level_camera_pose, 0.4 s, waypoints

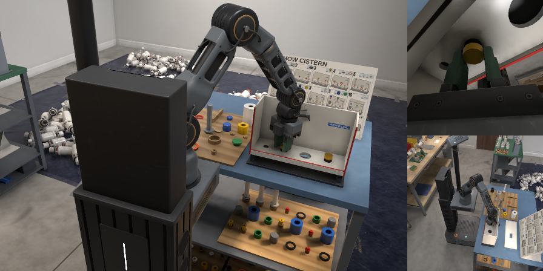R 298 620 1070, 0 100 0, 63 0 -78, 27. Base. Camera 701, 2 48 88, 100 -3 0
R574655517500600500563500422027 B500500500

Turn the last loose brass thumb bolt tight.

R575655517500600500561500421000 B500500499
